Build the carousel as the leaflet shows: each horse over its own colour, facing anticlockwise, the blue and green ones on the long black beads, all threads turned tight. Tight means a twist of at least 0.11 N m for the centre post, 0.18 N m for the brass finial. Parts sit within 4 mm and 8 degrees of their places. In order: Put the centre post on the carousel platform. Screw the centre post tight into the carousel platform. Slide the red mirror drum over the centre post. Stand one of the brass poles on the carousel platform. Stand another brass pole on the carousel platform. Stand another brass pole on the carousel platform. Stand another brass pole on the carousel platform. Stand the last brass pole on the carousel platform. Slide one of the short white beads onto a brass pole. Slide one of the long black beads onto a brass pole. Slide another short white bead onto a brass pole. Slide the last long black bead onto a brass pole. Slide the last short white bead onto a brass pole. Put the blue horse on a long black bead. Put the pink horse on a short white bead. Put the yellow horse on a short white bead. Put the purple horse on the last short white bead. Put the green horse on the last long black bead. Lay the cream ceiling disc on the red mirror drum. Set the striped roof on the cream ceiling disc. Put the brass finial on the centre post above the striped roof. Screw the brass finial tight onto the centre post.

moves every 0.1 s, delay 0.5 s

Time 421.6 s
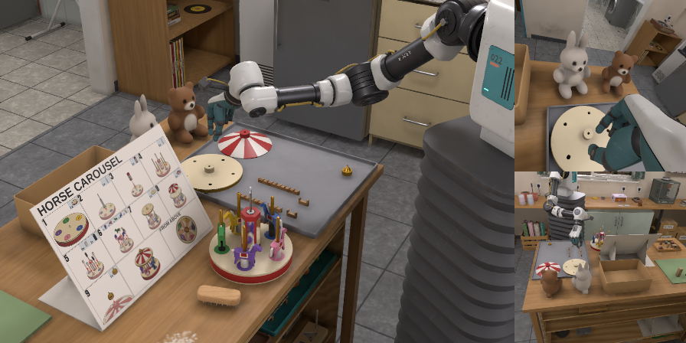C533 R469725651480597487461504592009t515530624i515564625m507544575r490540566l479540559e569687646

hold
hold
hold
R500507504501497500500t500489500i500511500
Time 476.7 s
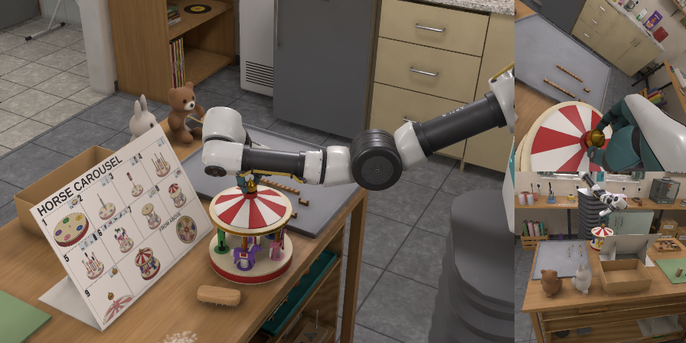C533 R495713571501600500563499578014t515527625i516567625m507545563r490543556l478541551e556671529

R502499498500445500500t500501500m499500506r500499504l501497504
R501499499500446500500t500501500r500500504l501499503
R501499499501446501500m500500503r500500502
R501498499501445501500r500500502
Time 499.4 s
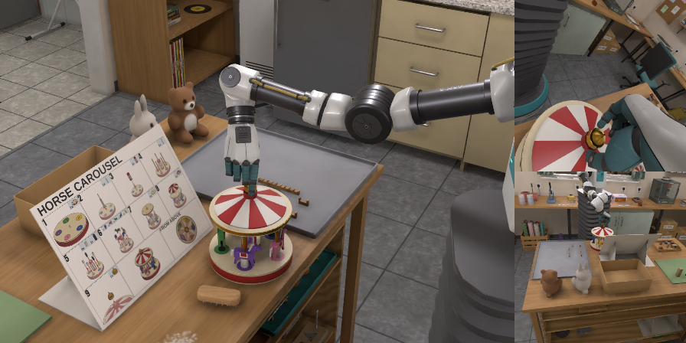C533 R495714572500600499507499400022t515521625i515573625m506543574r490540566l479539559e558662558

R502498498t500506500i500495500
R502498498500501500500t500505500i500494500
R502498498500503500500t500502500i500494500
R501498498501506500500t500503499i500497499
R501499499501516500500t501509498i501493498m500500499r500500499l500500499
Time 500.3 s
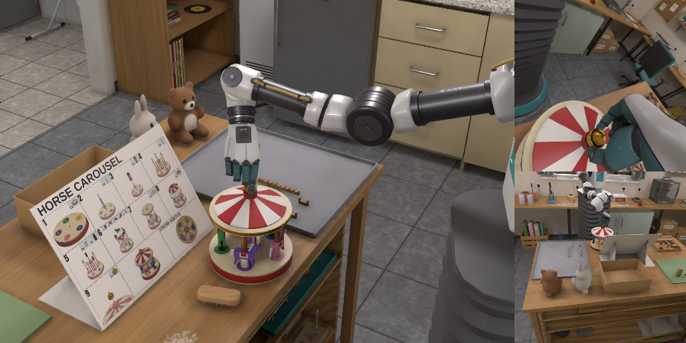C533 R495714572500600500504500400014t515527625i515568626m506543574r490540566l479539559e559663558

R501498498500552500500m500500497l501501498
R501498498500554500500t503515496m500500497r500500497l501501498
R501498498500554500500m500500497l500500498
R501498498500554500500m500500497r500501497l500500498
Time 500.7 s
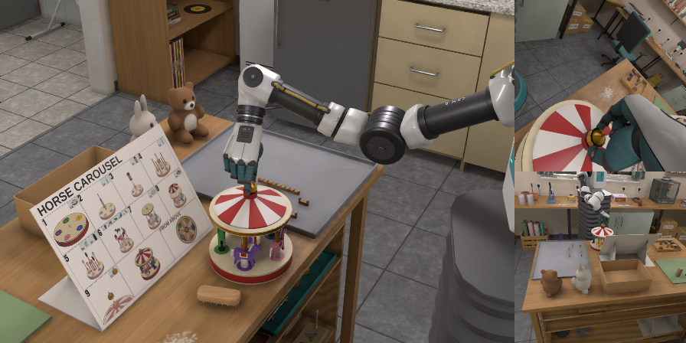C533 R495714572500600500469500405012t514528624i515567625m506544571r490540563l479540557e567675560

R500498498500554500500
R500498498501554500500m500501497r500501498l500501498
R500498499501554500500
R500498499501554500500
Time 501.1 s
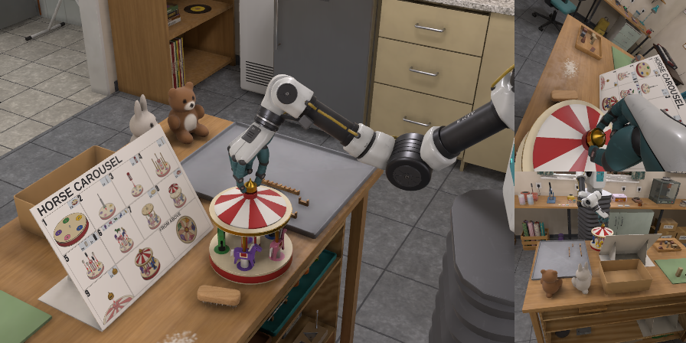C533 R495714572500600500415500447012t514529624i515567625m506544567r490540560l479541554e581691558

R501498499501554499500t503515496r500501499
R500498498501553499500
R500497498501543499500
R500497499501529499500r499502499
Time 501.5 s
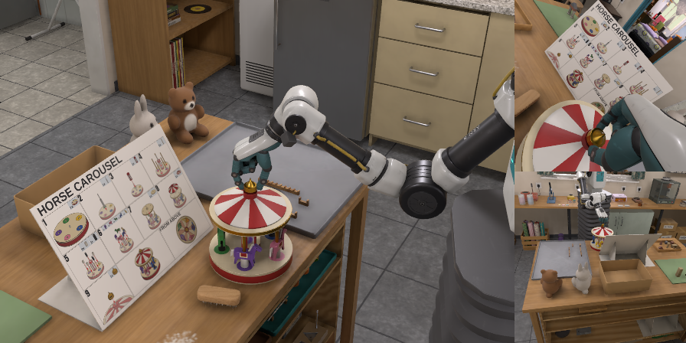C533 R495714572500600499402500518012t514528624i515567625m506544564r490541557l478541552e586699544

R501497499501515500500
R501497499500506500500
hold
hold
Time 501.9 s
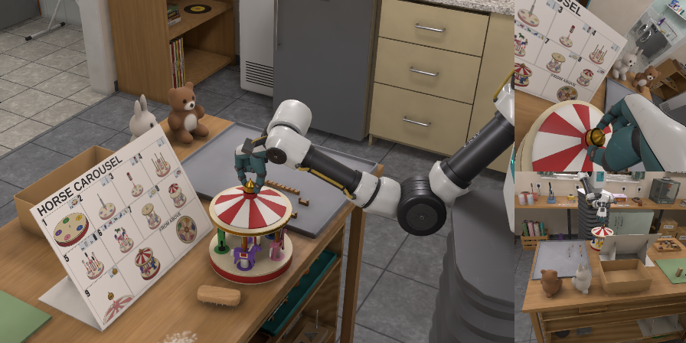C533 R495714571499600499438500578013t515528624i515567625m506545563r490542556l478541551e581698529

hold
hold
hold
hold
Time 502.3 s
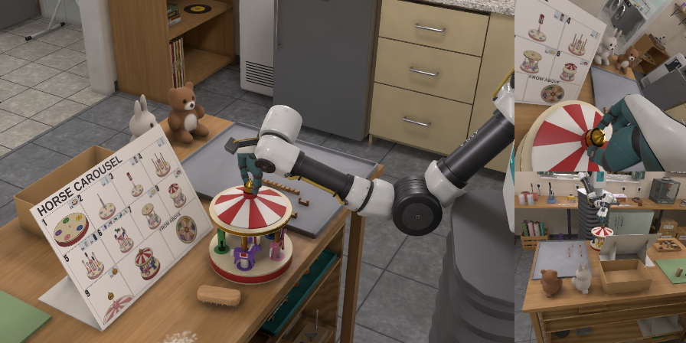C533 R495714572500600500454500589013t515528624i515567625m506545563r490543556l478541551e577696525

hold
R500497500t501509498i501492498
R500497500500499500500t500502500i500499500
R500497499500497500500t500498500i500502500
R501498499500492500500t500497500i500504500
R501499499500478500500t500495500i500506500m500500502r500499501l500499501
R501499499500464500500t500495499i500504500m500499506l500499504
R501498499500455500500t500497500m500500506r500498506l500499503
R501498499500453501500m500500506r500499504l501499506
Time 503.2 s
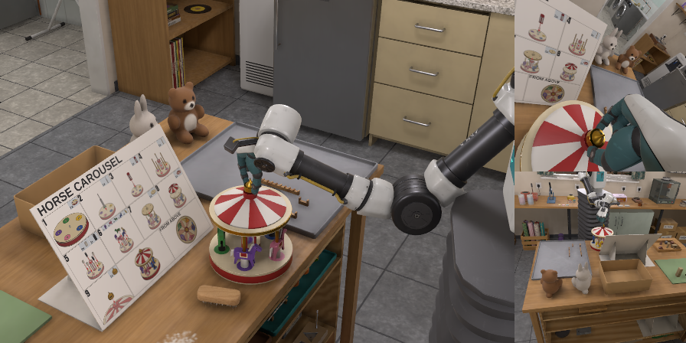C533 R495714572500600500453500588015t515526625i515567626m506545563r490543556l478541551e577695526

R501498499500452501500m500500505r500498507l501499504
R501498498500452500500m500499504r500499505l501499504
R501498498500453500500m500500503r500499504
R501498498499455500500m500500502r500500502
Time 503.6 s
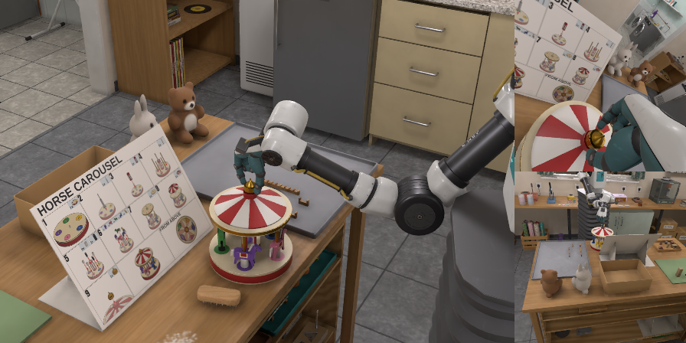C533 R495714572500600500432501573022t515522625i515572625m506544565r490542557l478541553e580698529

R501498499499464500500
R501498499499476500500
R501498498499488500500
hold
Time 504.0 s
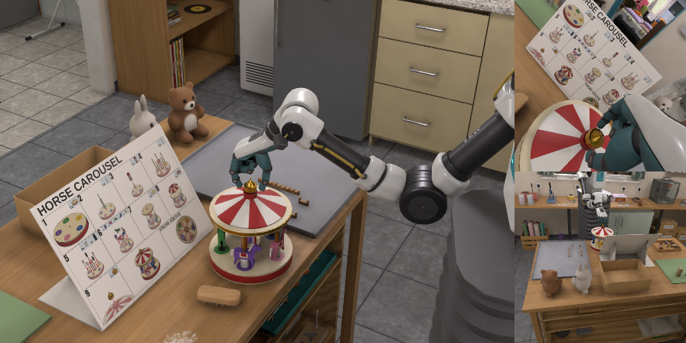C533 R495714572500600500401500516023t515520625i515573625m506544572r490540564l478539558e585699542

R501498498500499500500
hold
hold
R500500499t500506500i500495500
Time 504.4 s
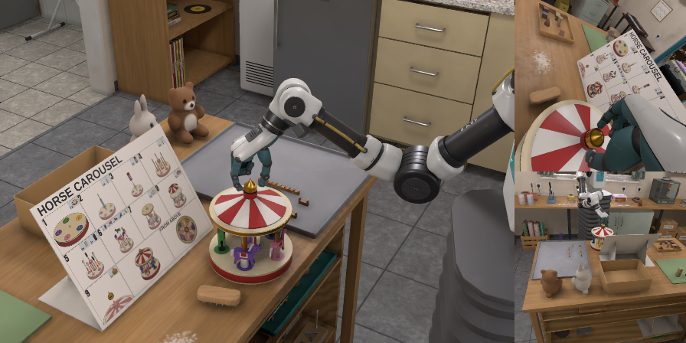C533 R495714572500600500406500467023t515521625i515573625m506543574r490540566l479539559e584695554

R500500499500501500500
R500500499t500506500i500495500
R501499499500501501500t500505500i500495500
R501499499500503501500t500501500i500497500
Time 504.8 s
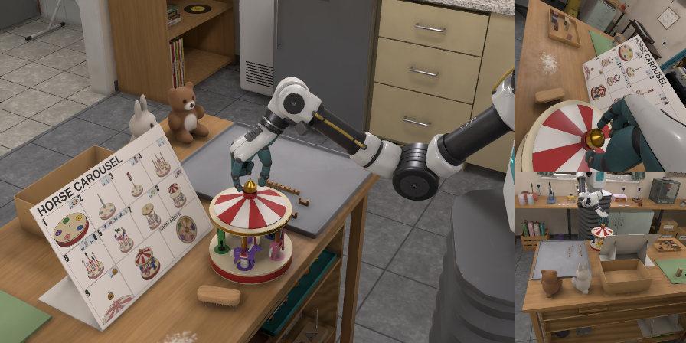C533 R495714572500600500407500463023t515521625i515573625m506543574r490540566l479539559e584695555

R501499499500506500500t501509498i501492498m500500499r500500499l500500499
R501499498500514499500t502518494i502483494m500500497r500500497l500500497
R501499498500523500500t502525491i503476491l501500497
R501498498501529500500t503524492i503477492m500500497r500500497
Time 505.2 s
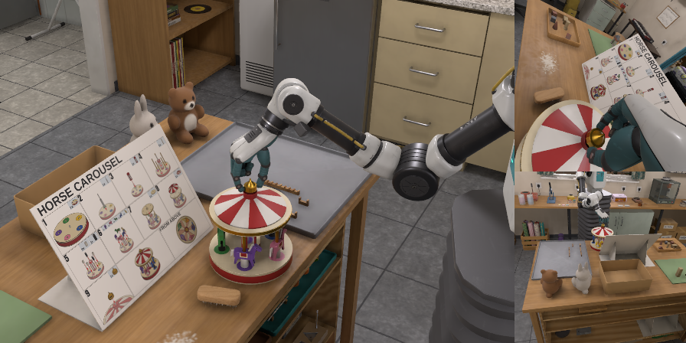C533 R495714572500600500407500464015t515526625i515568626m506543574r490540566l479539559e584695555

R501498498501531500500t503524492m500500497r500500497l501501498
R500498499500531500500i504477492m500500497l501501498
R500498499500531500500m500500497r500500497l500500498
R501498499501531500500m500500497r500501497l500500498
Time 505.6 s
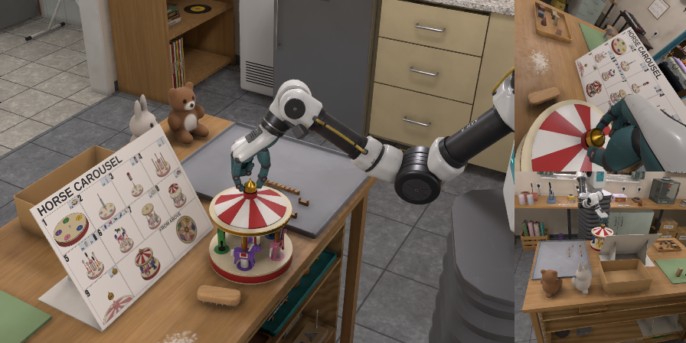C533 R495714572500600499403500477013t515528624i515566625m506544572r490540564l478539558e585696553

R501498499501531500500
R500498499501531500500m500500497r500501498l500501498
R500498499500530500500
R500498498500526500500
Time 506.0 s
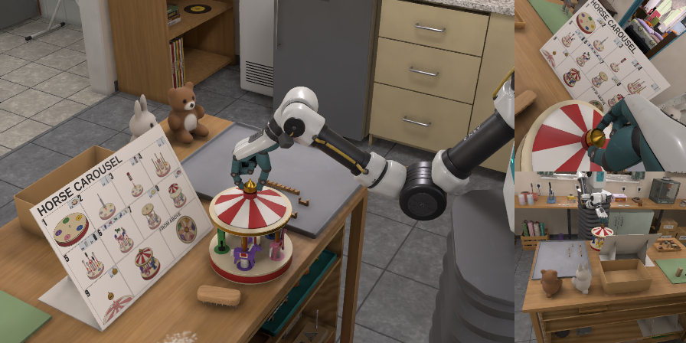C533 R495714572500600499402500518012t514528624i515566625m506544569r490540561l479540555e585699543

R500498499501520500500t504525492m500501498r500501499l500501499
R500498499501511500500
hold
Rr499501499
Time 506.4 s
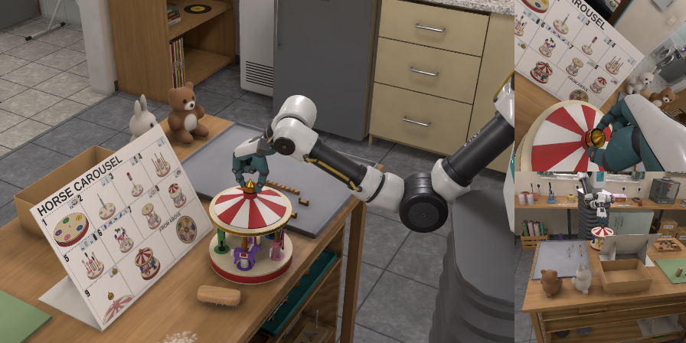C533 R495714572500600500418500557012t514528624i515566625m507544565r490541558l478540553e583700533

hold
hold
R500498499500501500500
R500498499500504500500
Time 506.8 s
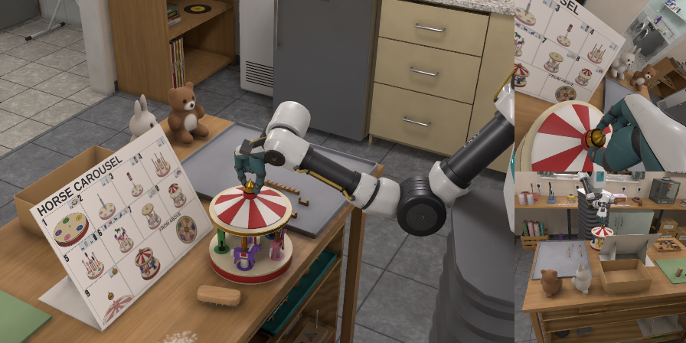C533 R495714572500600500434500575013t514528624i515566625m506545563r490542557l478541551e580698528

R500498499500510500500
R501498499500516500500
R500498499500518500500
R500498499500517500500
R500498499500511500500
R501498499501505500500t507525491i503478492
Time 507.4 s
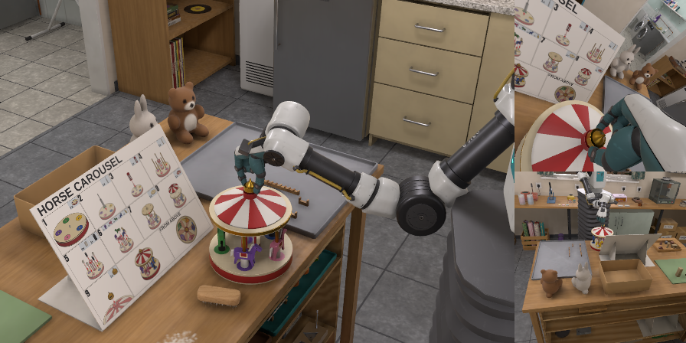C533 R495714572500600500436500577013t513528624i515566625m506545563r490542556l478541551e579697527

hold
hold
R500498499
R500498499500501500500
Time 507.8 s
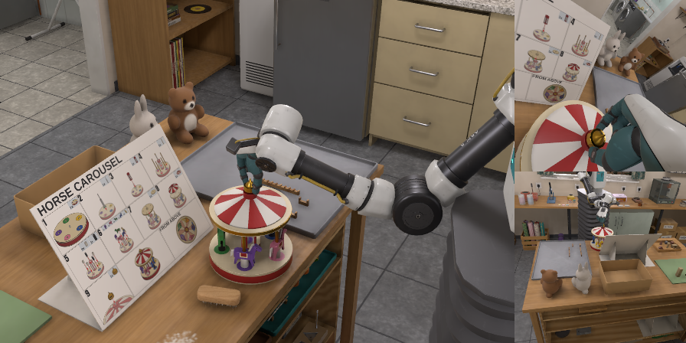C533 R495714572500600500453500588013t513528624i515566625m506545563r490542556l478541551e577696526

R500498499500502500500
R500498499500506500500
R500498499500513500500
R500498499500517500500
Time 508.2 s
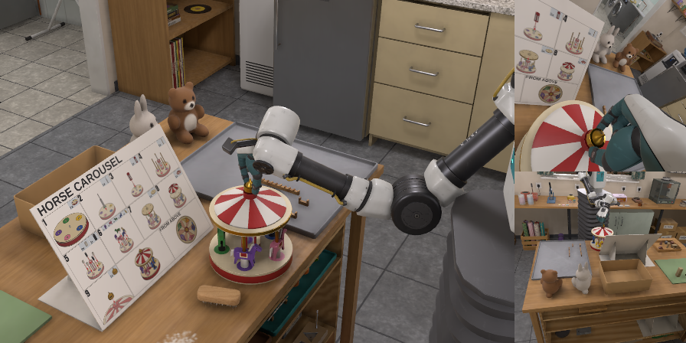C533 R495714572500600500457500590013t513528624i515566625m507545563r490542556l478541551e577695525

R500498499500519500500
R500498499500515500500
hold
hold
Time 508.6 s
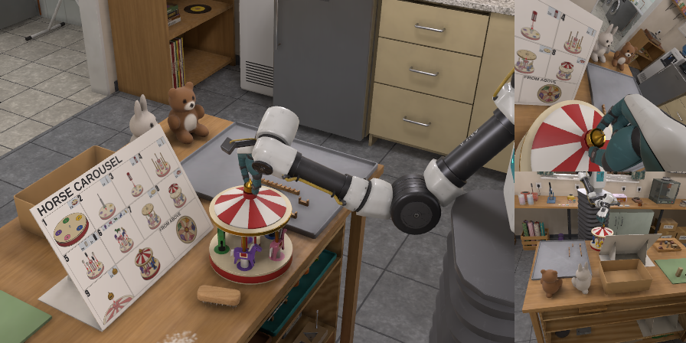C533 R495714572500600500462500592013t513528624i515566625m507545563r490542556l478541551e575694525

Rt509525492i504479493
hold
hold
R499498499500501500500
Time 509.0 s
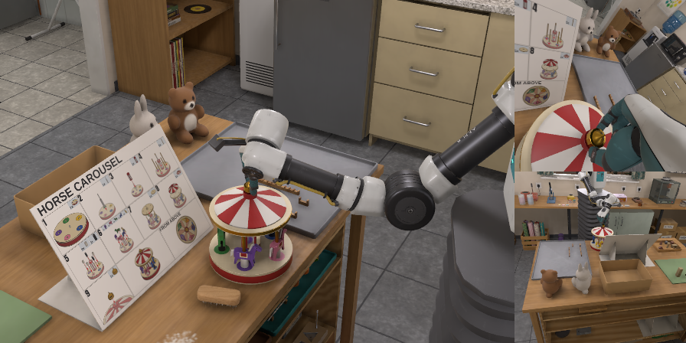C533 R495714572500600500482500598013t513528624i515566625m507545563r490542556l478541551e572692525

R499498499500504500500
R499498498500510501500
R499498499500516501500
R499498499500518500500
R499498499500517500500
R499498499500511500500
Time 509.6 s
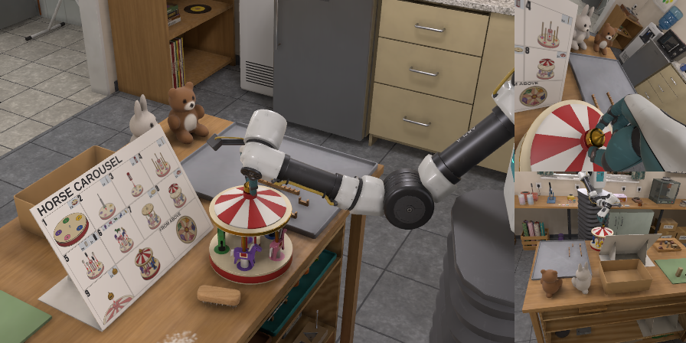C533 R495714572500600500484500599013t514527624i517566625m507545563r490542556l478541551e572691525

Rt510525491
hold
hold
Rt510524493i501482495r500501499
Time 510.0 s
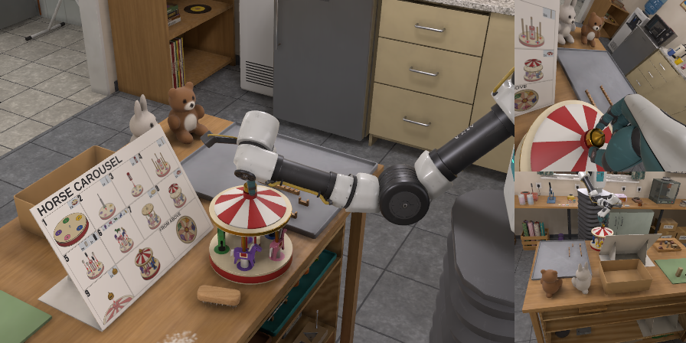C533 R495714572500600500501500600013t513528624i517566625m507545563r490542556l478541551e569688525

Rt508511498i500495500m500497510r500501500
Rt504490503i502517503m498506540r500499502l500500501
R500498499500501500500t501471502i505529502m499540559r500499504l501499504
Rt499464499i506531499m499564548r500499505l501497504
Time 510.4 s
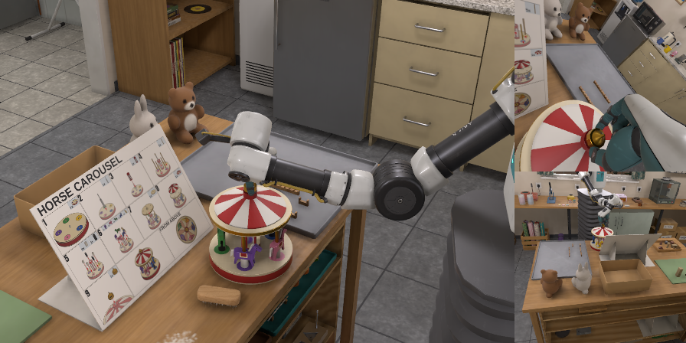C533 R495714572500600500511500599013t512528624i517566625m507545563r490542556l478541551e567686525

R501499499t500472497i505521497m500555522r500499504l500499503
Rt501484497i503513497m502535506r501497504
Rm501510499r500498504l500500502
Rr500499503
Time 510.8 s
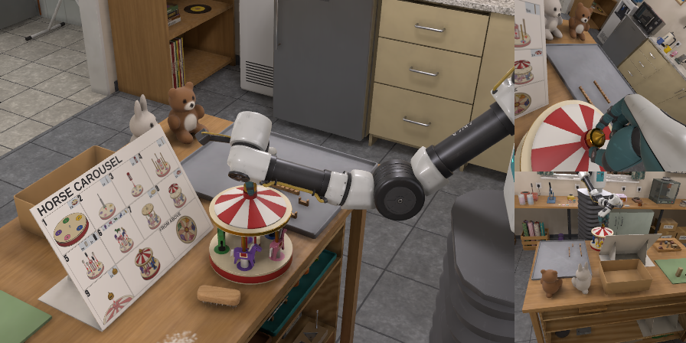C533 R495714571500600500511500599014t514526625i516569627m507541577r490543557l478542551e567686525

R502497498t500511501i501488501m500489500r500501503l501499504
R502497498500499500500t500516501i500485501
R502497499500498500500t500515501i500487500m500488500r500501501
R502498499500496500500t500512500i500489500m500489500
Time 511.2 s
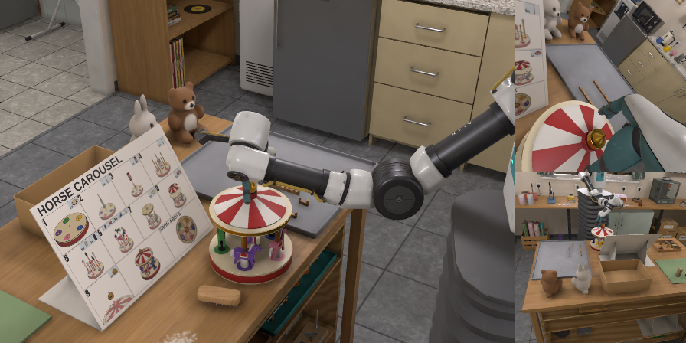C533 R495714572500600500512500599096t515491624i523601626m505603626r490540562l478540556e567686525

R501498499500488501500t500514500i500488500m500488500
R501498499500475501500t500514500i500488500m500488500
R501498499500470500500t500510500i500490500m500488500
R502498499501474500500t500502500i500495500m500495500
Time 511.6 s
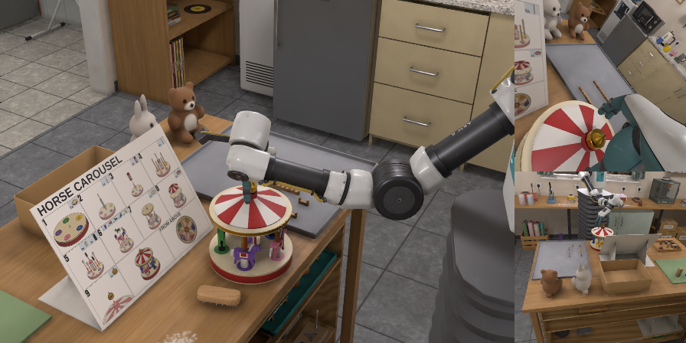C533 R495714572500600500511500599083t515498624i524594626m506597626r490540566l479539559e567686525

R501498499501483500500t500502500i500497500m500495500
Ri500498500l500500499
Rt501510498i500494499m500494498r500500497l500501498
R500498498t500503500i500498500m500498500r500500499l500500499
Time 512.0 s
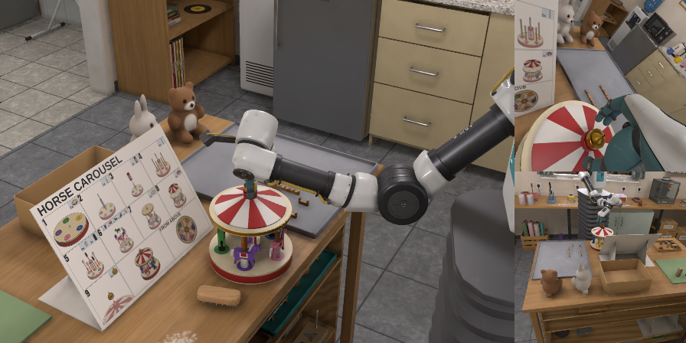C533 R495714572500600499494501600052t515515624i523580625m506583626r490540566l479539560e570690525

Rt500499500i500502500m501500500r500500501l500500501
hold
R501498499i500502500m500501500r500500501
R501499499
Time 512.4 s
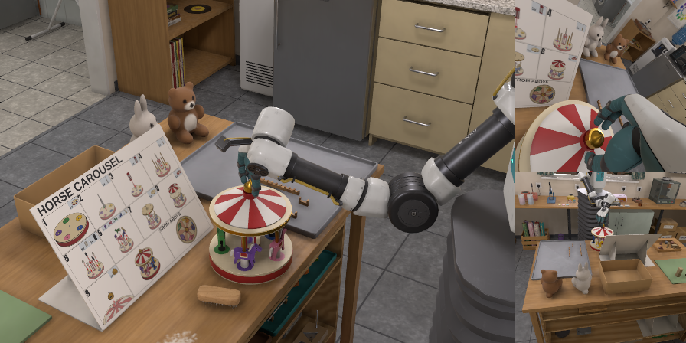C533 R495714572500600500468500595041t515519624i523574625m506575626r490540566l479539560e575694525

hold
hold
hold
Rt500505500i500495500m500495500
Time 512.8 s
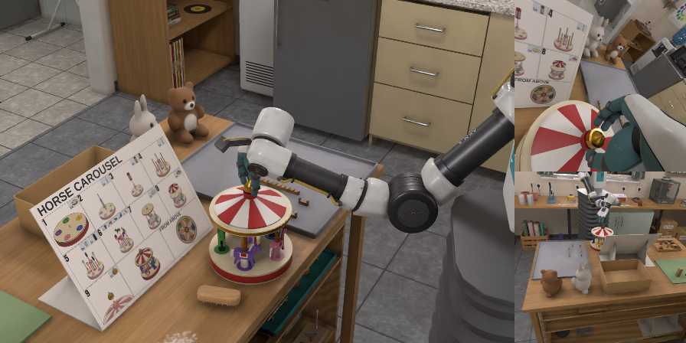C533 R495714572500600500469500595038t515521624i523574625m507573625r490540566l478539560e575693524

R500498498
R500498498500501500500i500495500m500495500
Rt500503500i500495500m500495500
R501499499500502500500t500503500i500495500m500495500
R501499499500505500500t500503500i500495500m500495500
R501498499500511500500t500499500i500499500m500499500
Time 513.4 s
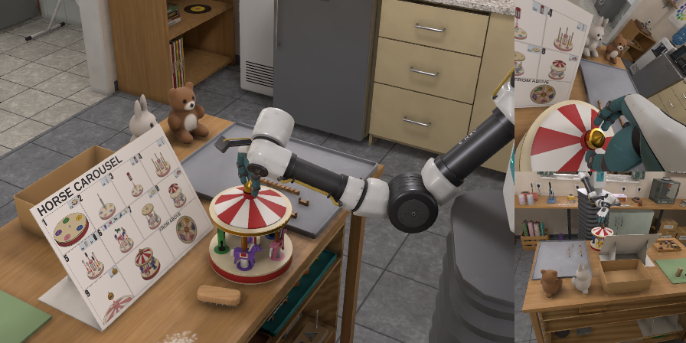C533 R495714572500600500469500595037t515521624i523573625m506573625r490540566l478539560e575694525

R501498498500516500500t501512497i499495498m500495498r500500498l501500499
R501498498500519500500t503525492i498489496m500489495r500500497l501500497
R501498498500520500500t504533487i498484494m499485492r500500497
R501498499500520500500t505531488r500500497l501500497
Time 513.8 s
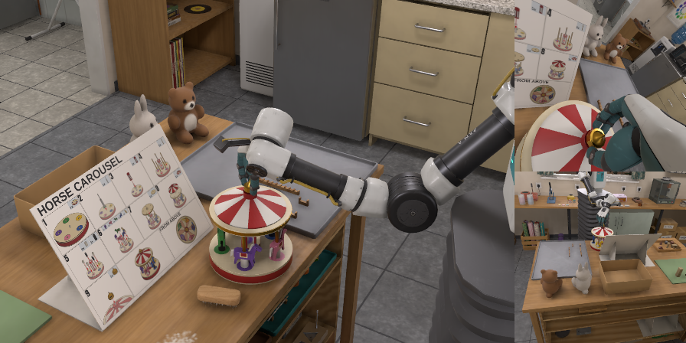C533 R495714571500600500470500595026t515526624i524566625m506566625r490540566l478539560e574693524

R502498499500519500500t506531488i497484495m499483493r500500497l501500497
R502497499500514500500t508531488r500500497
R502497499500508500500i497484495r500500497l500500498
R502498499500504500500r500500497l500500498
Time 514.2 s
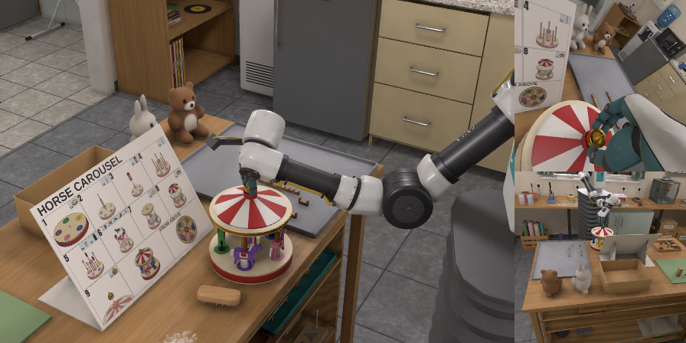C533 R495714571500600500489500599022t514528624i524565625m506565625r490540565l479539559e571690524

R502498499500503500500
Rt509531487r500501498l500501498
R502498499500502500500
R502498499500502500500
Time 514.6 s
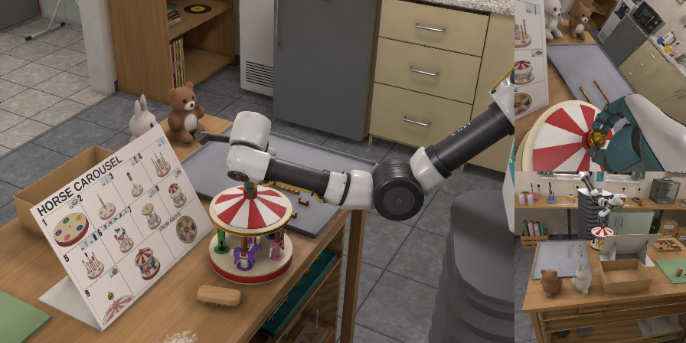C533 R495714571500600500514500599021t512529624i524564625m505565625r490540561l479539555e566686525

R501498499500503500500t509531487r499501499l500501499
hold
R501498499500502500500
R502498499500502500500t510531487m500483492r500501499l500501499
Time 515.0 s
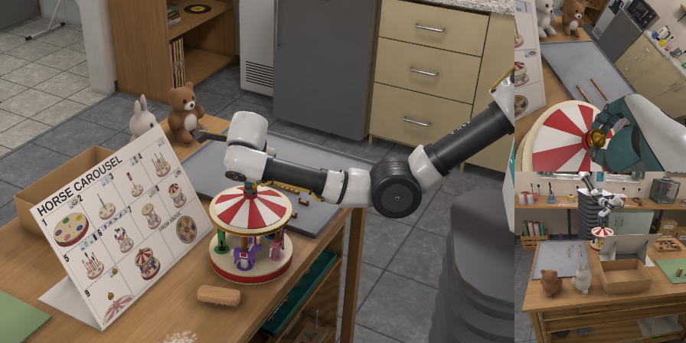C533 R495714571500600500517500599021t512528624i525564625m505565625r491540558l479540553e566685525

R502498499500503500500
R501498499500503500500
R501498499500503500500
Ri496483493r500501500
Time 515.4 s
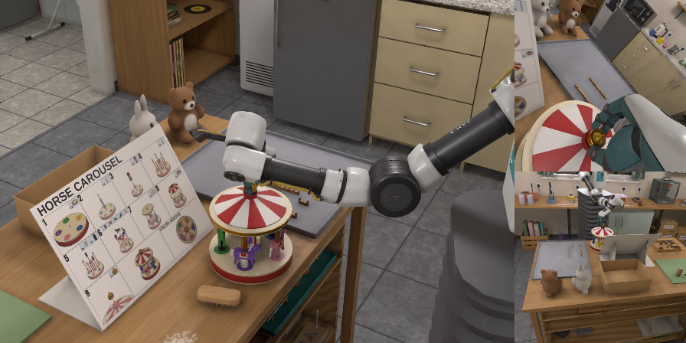C533 R495714571500600500520500598021t513529624i525564625m505565625r490541557l478541551e565685525

R501498499500502500500
R501498499500502500500
hold
hold
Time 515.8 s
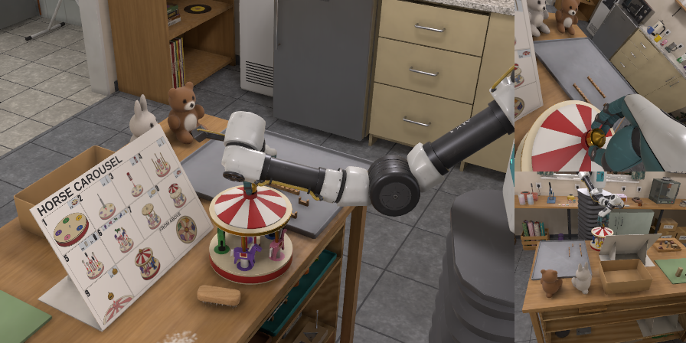C533 R495714571500600500523500597021t514528624i525564625m506565625r490542556l478542551e565684526

R501498499500500500500t508525492i498487496m499487495
R501497498500499500500t503509498i499496499m500496499
R502497498500498500500t500499500i500501500m500501500
R501498498500494500500t500497500i500503500m500503500
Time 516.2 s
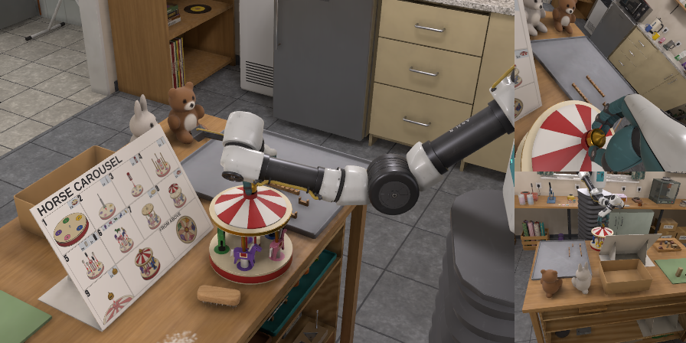C533 R495714571500600500525500597021t514528624i524564625m506564625r490543556l478542551e565683526

R501498499500482500500t500495500i500505500m500505500
R501498499500471500500t501492500i499509500m500509500r500499502l500498504
R502498499501471501500t501494500i499507500m500507500r500498506l500499503
R501498499501478501500t501497500m500503500r500499504l501498506
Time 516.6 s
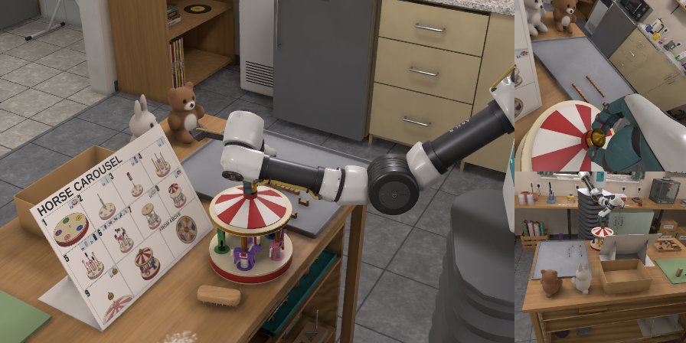C533 R495714571500600500523500597023t514527624i524565625m506566626r490543556l478542551e565684526

R501498499500488500500r500499503l501499503
R500498499500496500500r500500502l500500502
Ri500499500l500500502
Rr500500502
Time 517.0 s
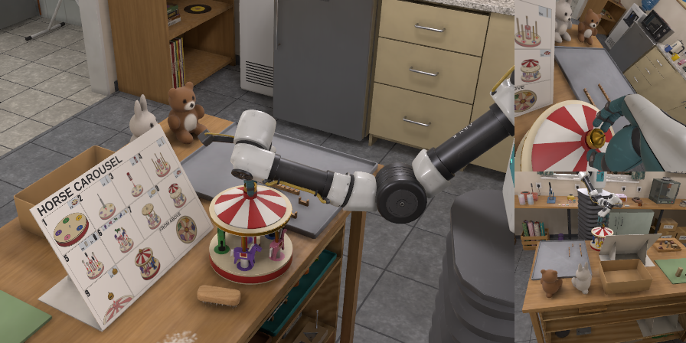C533 R495714571500600500497500600037t514521624i524572625m506573626r490542557l478541552e569688525

Rr500500502
Rt500505500i500496500m500494500r500499503l501500502
R501499498i500496500
R501500498500501500500i500495500m500494499
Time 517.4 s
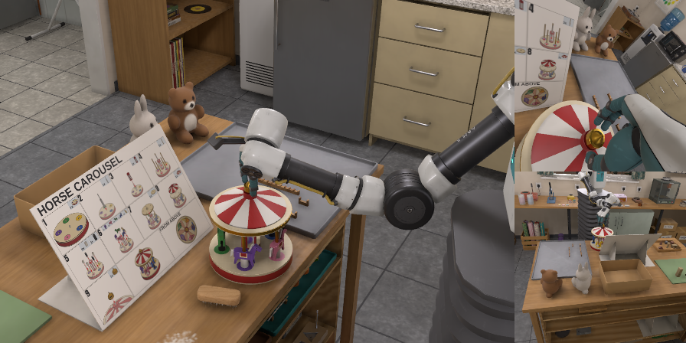C533 R495714572500600500482500598040t515519624i523574625m506574626r490541562l478540556e572691524

Rt500504500i500495500m500494499
R501498499500502500500i500496500m500495500
R501498499500503500500t500503500i500495500m500501500
R501498499500507500500t500499500i500499500m500499500
R501498498500513500500t501512497i499495498m500494497r500500499l500500499
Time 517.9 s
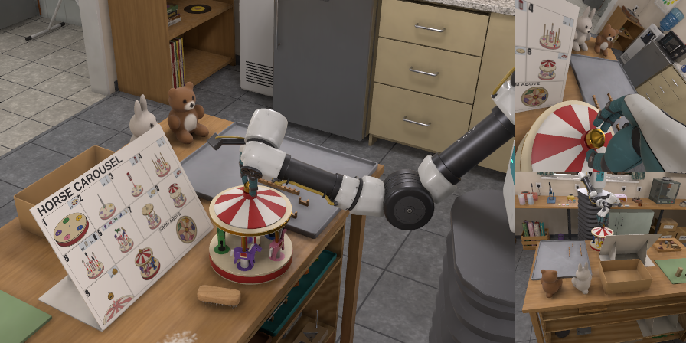C533 R495714571500600500482500598032t515523624i523571625m506569626r490540565l479539559e572692524

R501498498500518500500t502522494i499490497m499488496r500500497l500500497
R501498498501520500500t502523493i498489496m499488495
R501497499501520500500i498488497r500500497
R501497499500520500500t505522492i498487496m500487495r500500497l501500498
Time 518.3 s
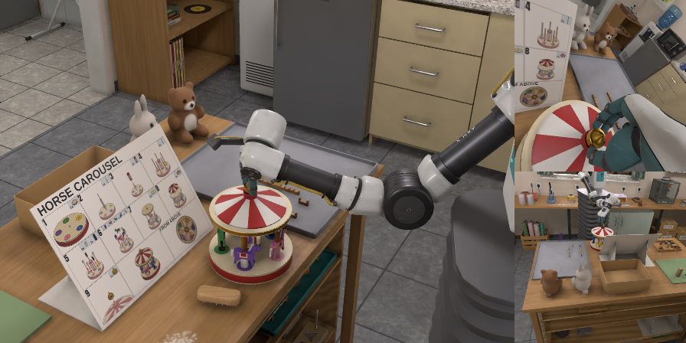C533 R495714571500600500485500599026t515525624i524566626m506566626r490540566l479539559e572691524

R502497499500517500500t507525491i498486496m500485494l501501498
R502497499500511500500t509529489i497485495m500484493r500500497l501501498
R502498498500506500500t510530488m499483493r500500497l500500498
Rt511530488l500500498
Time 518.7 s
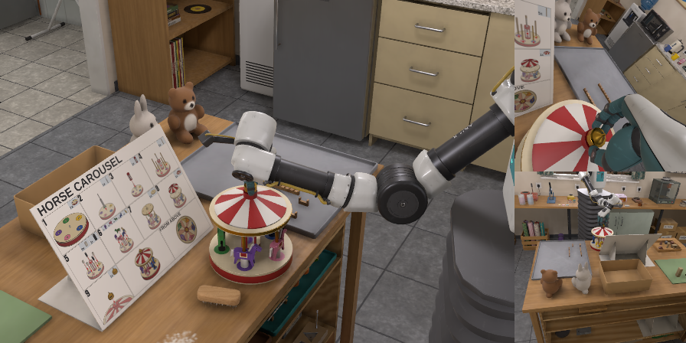C533 R495714571500600500506500600022t513529624i524565625m506565625r490540563l479540557e568688525

R502498498500503500500t512530488i497485495r500501498l500500498
hold
R502498499499503500500
Rt512530488i496484494m499482492r499501499l500501499
